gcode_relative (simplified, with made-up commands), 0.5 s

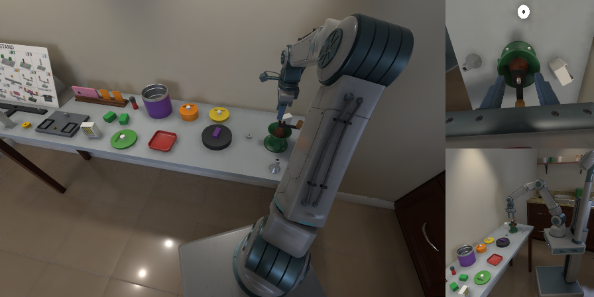R 531 -250 990, 1 -1 -100, 92 -40 1, 46. Base. Head -15 51. Camera -3 130 1514, 61 -16 -78, -26 -97 0

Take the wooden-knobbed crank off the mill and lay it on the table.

G91 G1 X-11.1 Y-16.3 Z-5.5 A0.0 B-0.1 C-1.4 S46.1
